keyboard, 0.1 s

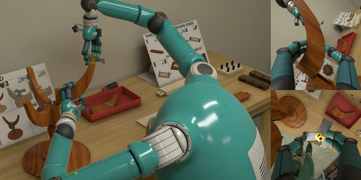R -172 746 1723, -1 100 0, 36 1 93, 53, tips 0 -34 145, 12 37 147, -12 36 147. L -216 810 1539, 8 -19 98, 56 82 12, 46, tips 0 31 145, 12 -31 146, -12 -34 147. Base. Camera 1122, 1 46 89, 100 -1 0

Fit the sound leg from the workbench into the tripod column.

R> x15 L> f2 x15
